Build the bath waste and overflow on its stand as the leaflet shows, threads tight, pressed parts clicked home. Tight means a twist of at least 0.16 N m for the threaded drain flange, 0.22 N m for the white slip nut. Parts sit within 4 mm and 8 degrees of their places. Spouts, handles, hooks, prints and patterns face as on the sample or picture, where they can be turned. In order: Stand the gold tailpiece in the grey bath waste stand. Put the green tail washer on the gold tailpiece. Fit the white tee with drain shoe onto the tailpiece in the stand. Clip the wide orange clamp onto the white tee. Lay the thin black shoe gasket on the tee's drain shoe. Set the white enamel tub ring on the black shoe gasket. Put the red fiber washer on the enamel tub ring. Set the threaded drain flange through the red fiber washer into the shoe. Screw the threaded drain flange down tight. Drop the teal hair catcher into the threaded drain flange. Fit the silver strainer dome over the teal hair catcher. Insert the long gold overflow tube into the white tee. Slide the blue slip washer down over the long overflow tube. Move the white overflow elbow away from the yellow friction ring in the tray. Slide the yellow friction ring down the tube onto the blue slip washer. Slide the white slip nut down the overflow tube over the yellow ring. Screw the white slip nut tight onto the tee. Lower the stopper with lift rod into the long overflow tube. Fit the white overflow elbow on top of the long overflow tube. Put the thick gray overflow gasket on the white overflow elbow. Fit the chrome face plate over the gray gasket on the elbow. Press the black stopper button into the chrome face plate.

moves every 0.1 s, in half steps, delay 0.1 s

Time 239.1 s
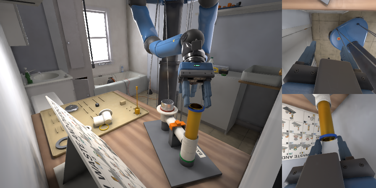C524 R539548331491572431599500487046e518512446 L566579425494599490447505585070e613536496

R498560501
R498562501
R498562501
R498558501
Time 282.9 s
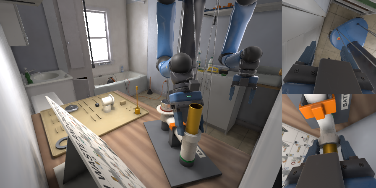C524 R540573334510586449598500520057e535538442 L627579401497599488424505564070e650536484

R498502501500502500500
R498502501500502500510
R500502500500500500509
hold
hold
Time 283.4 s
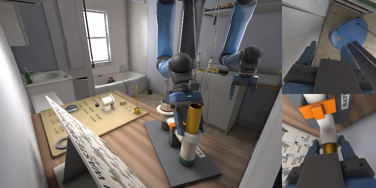C524 R540573334510586449598500519057e535538442 L627579401497599488424505564070e650536484

hold
R500500500
R500500500500488500500
R500498500500462500500
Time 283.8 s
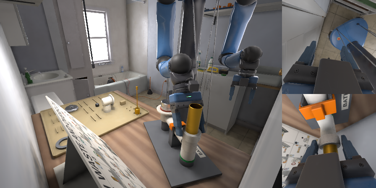C524 R539574334510586449598500519066e535538442 L627579401497599488424505564070e650536484

R498498501500436500500
R497500500500416500500
R498500497500404500500
R499500498500400500500
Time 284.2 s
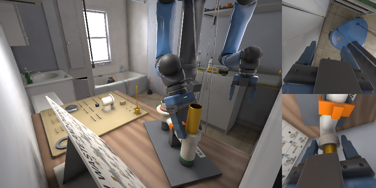C524 R539574334531586459580500560066e532537436 L627579401497599488424505564070e650536484

R502498499500400500500
R502498499500400500500
R500498500500402500500
R499498498498402501500
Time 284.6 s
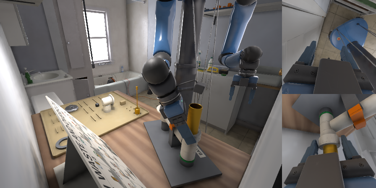C524 R539574333551586492516500599066e526529416 L627579401497599488424505564070e650536484

R500500500498402501500
R502500499501402502500
R502500499501408502500
R501498502500422500500
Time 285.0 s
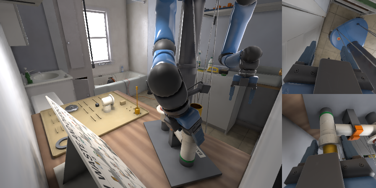C524 R539574333543586529443500582066e526512394 L627579401497599488424505564070e650536484

R501500504500444500487
R500500503498474501500
R498500501498494501500
hold
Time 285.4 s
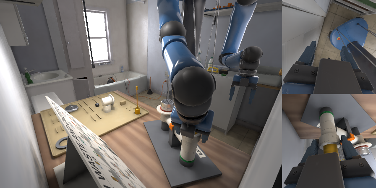C524 R540573333527586544414500552059e529500384 L627579401497599488424505564070e650536484

R498500501500512500500
R498502501500538500500
R498502501500566500495
R500502503500586500500
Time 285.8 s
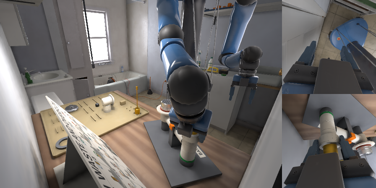C524 R539573333532586540422500562057e528504387 L627579401497599488424505564070e650536484

R500502503500596500500
R500502503500598500500
R501502504500600500500
R501502504500600500500
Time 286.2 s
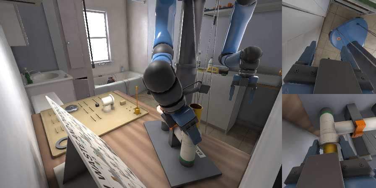C524 R539573333550586510480500598057e525522406 L627579401497599488424505564070e650536484

R502502503500600500500
R502502503500600500500
R502502503500600500500
R501502502500600500500
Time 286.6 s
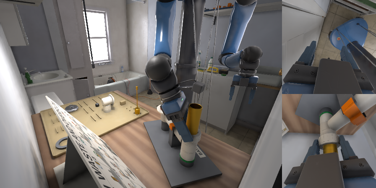C524 R539573333543586472554500584057e529534427 L627579401497599488424505564070e650536484

R501502502499592498500
R501502502499578498500
R501502502500556500510
R501502502500528500509
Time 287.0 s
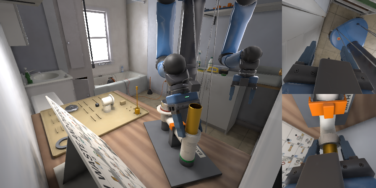C524 R539574333516586451595500531057e534538441 L627579401497599488424505564070e650536484

hold
hold
R500498500502486499500
R500498500502460499500
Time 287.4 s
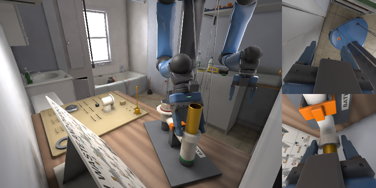C524 R539574334509586449598500519067e535538442 L627579401497599488424505564070e650536484

R499500498500436500500
R499500498500416500500
R499498498500406500500
R499498498500402500500
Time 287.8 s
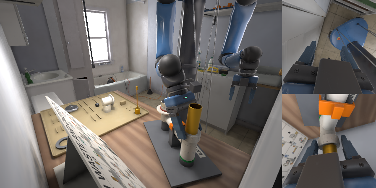C524 R540574334531586459580500560066e532537435 L627579401497599488424505564070e650536484

R499500498500400500500
R499500498500400500500
R500498500500400500500
R500498500498400501500
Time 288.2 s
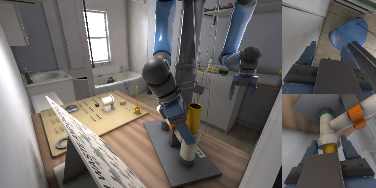C524 R539574333551586492516500599066e526529416 L627579401497599488424505564070e650536484

R502500499498402501500
R502500499500402500500
R500498500500408500500
R501498502500422500500
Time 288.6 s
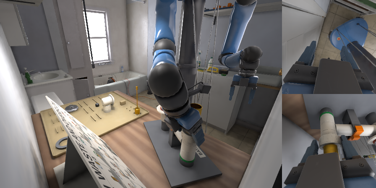C524 R539574333542586529443501582066e526512394 L627579401497599488424505564070e650536484

R502500503500444500488
R500500503498474501500
hold
R500500503500500500500
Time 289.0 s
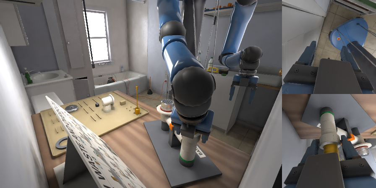C524 R540573333527586543414501551066e529500384 L627579401497599488424505564070e650536484

R500500500
hold
R500500500500514500500
R500502500500540500495
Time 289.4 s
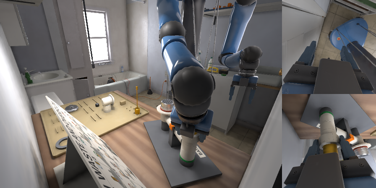C524 R539574333527586543414501551057e529500384 L627579401497599488424505564070e650536484

R500502500500564500500
R498502501500584500500
R498502504500596500500
R498502504500600500500
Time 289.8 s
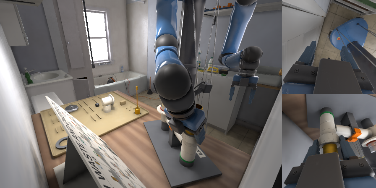C524 R539574333543586527445501584057e526513395 L627579401497599488424505564070e650536484

R501502504500600500500
R502502503500600500500
R502502503500600500500
R500502503500598500500
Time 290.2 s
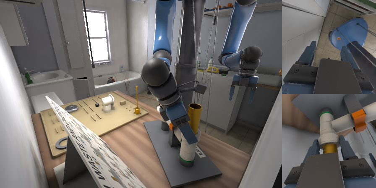C524 R539574333550586490519501598057e526529417 L627579401497599488424505564070e650536484

R500502503502598499500
R502502503500600500500
R502502503500594500500
R502502503499580498500
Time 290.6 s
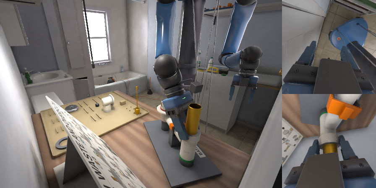C524 R539574333529586458581501558057e532537436 L627579401497599488424505564070e650536484

R501502502499556498500
R501502502500526497500
hold
hold
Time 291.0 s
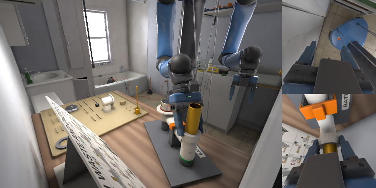C524 R539574333510586449598500519057e535538442 L627579401497599488424505564070e650536484

hold
R501502502500500500510
R501502502500500500509
hold
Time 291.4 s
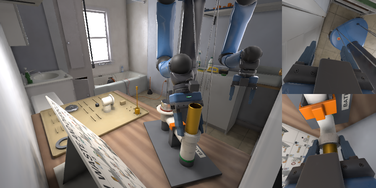C524 R539574333509586449598501519057e535538442 L627579401497599488424505564070e650536484

hold
R500498500500494500500
R500498500500470500500
R499498498500444500500
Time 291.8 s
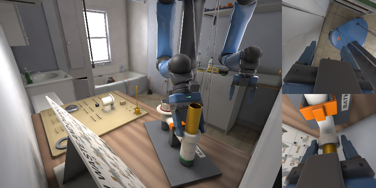C524 R540574334512586450597501525066e535538442 L627579401497599488424505564070e650536484

R499500498502422499500
R499500498502406499500
R498500497500400500500
R499498498498402501500
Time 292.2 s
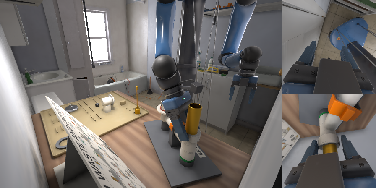C524 R539574334539586468564500577066e531536433 L627579401497599488424505564070e650536484

R500498500500402500500
R500498500500400500500
R499498498500400500500
R502500499500402500500
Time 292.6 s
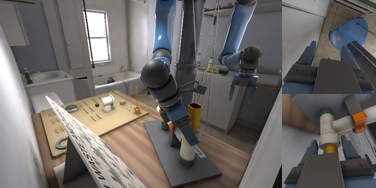C524 R539574333551586504493500600066e525526412 L627579401497599488424505564070e650536484

R502500499500402500500
R500498500498404501500
R501498502498418501500
R502500503500436500488
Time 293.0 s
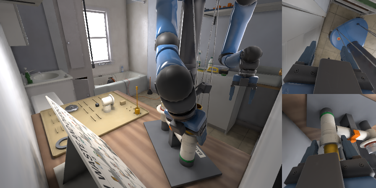C524 R539574333536586537428501569066e526509391 L627579401497599488424505564070e650536484

R500500503500466500500
R498500501500490500500
hold
R500500500
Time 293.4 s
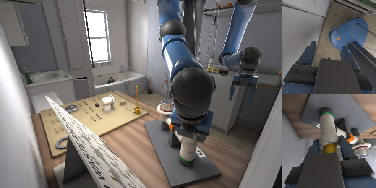C524 R539574333527586544414501551057e529499383 L627579401497599488424505564070e650536484

hold
R500500500500506500495
R500500500498530501500
R500502500498558501500
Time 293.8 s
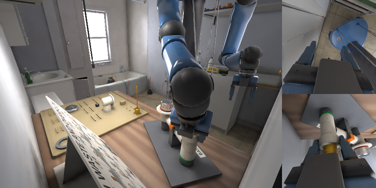C524 R539574333529586542417500556056e529500384 L627579401497599488424505564070e650536484

R498502501500580500500
R500502503500594500500
R499502506500598500500
R501502504500600500500
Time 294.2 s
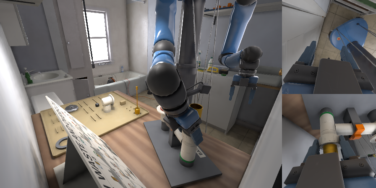C524 R539574333548586517466500594056e525516399 L627579401497599488424505564070e650536484

R501502504500600500500
R502502503500600500500
R502502503500600500500
R502502503500600500500
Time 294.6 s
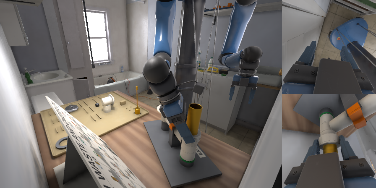C524 R539574333546586479541500591056e527531421 L627579401497599488424505564070e650536484

R502502503500600500500
R502502503499596498500
R501502502499582498500
R501502502500564500510
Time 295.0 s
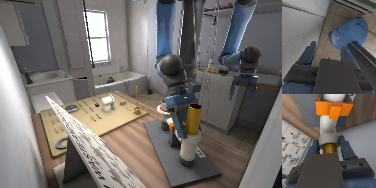C524 R539574334521586453591500541056e533537438 L627579401497599488424505564070e650536484

R501502502500536500509
hold
hold
R500498500500494500500
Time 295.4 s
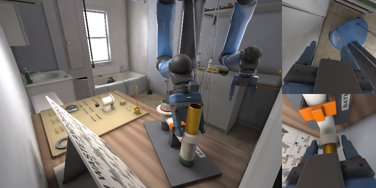C524 R539574334509586449598500519066e535538442 L627579401497599488424505564070e650536484

R500498500500470500500
R499500498502442499500
R499500498502420499500
R499498498500406500500
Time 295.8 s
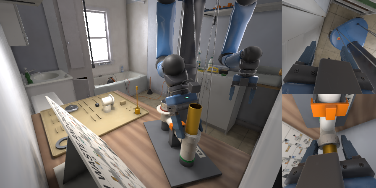C524 R540574334525586456588500548065e533538439 L627579401497599488424505564070e650536484

R499500498500402500500
R499500498500402500500
R499498498500400500500
R499498498500400500500
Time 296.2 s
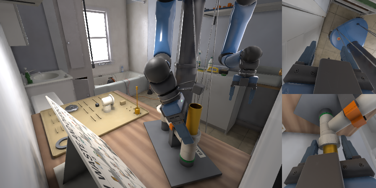C524 R539574333549586484531500595065e528532423 L627579401497599488424505564070e650536484

R502498499498402501500
R502500499498402501500
R500500500500400500500
R500498500500404500500
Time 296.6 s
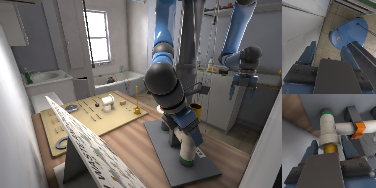C524 R539574333546586522456501590065e525519401 L627579401497599488424505564070e650536484

R503498500500418500500
R501500502500436500488
R500500503500466500500
R500500503500490500500
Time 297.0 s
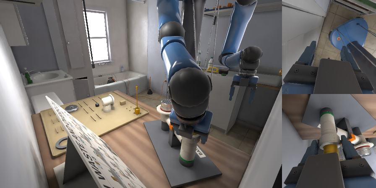C524 R540574333528586544415501553064e529500384 L627579401497599488424505564070e650536484

hold
R500502503498506501500
R498502501498530501500
R498504501500558500496
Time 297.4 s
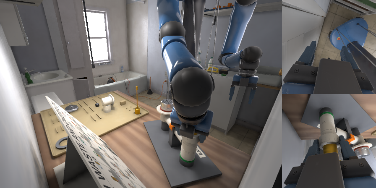C524 R539574333529586542417500555056e529500384 L627579401497599488424505564070e650536484

R500504503500580500500
R500504503500594500500
R499504506500600500500
R499504506500600500500
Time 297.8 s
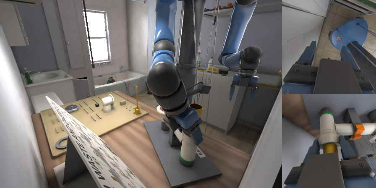C524 R539574333548586517465500594056e525516398 L627579401497599488424505564070e650536484

R501504504500600500500
R502504503500600500500
R503504505500600500500
R502504503500602500500
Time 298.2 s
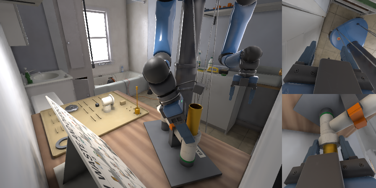C524 R539574333547586479540501592056e527531420 L627579401497599488424505564070e650536484

R502504503502600499500
R501504504502596499500
R501504504500584500500
R502502503499566498500
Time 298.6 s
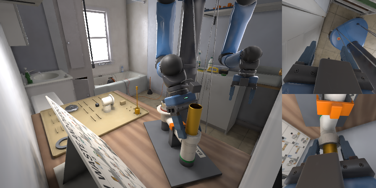C524 R539574333520586453591501541056e533537438 L627579401497599488424505564070e650536484

R502502503499536498500
hold
R500502503
hold
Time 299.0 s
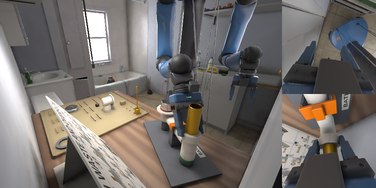C524 R539574333510586449598501520056e535538442 L627579401497599488424505564070e650536484

R500502503502502499510
hold
hold
hold
hold
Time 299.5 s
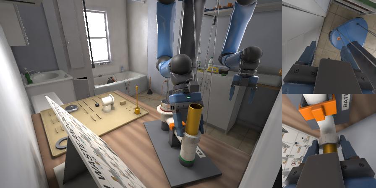C524 R539574334509586450598500519066e535538442 L627579401497599488424505564070e650536484

hold
R500498500500494500500
R500498500500470500500
R500500500500442500500
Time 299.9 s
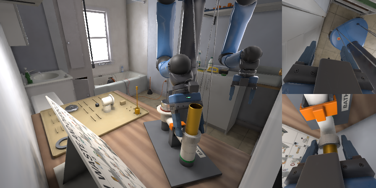C524 R540574334512586451597500524066e535538442 L627579401497599488424505564070e650536484

R499500498500420500500
R498500497500408500500
R499500498500402500500
R499498498500400500500
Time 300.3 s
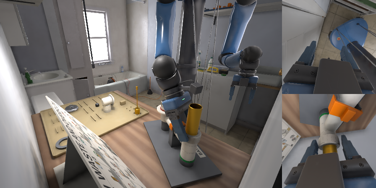C524 R539575334539586467564500577066e531536433 L627579401497599488424505564070e650536484

R500498497500400500500
R502498499500400500500
R500498500500402500500
R500498500500402500500
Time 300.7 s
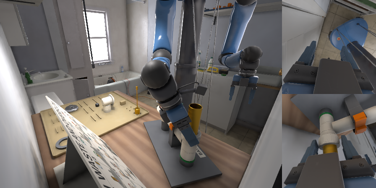C524 R539574333551586504493500600066e525526412 L627579401497599488424505564070e650536484

R502500499498400501500
R500500500498404501500
R501500502500418500500
R501500502500436500484
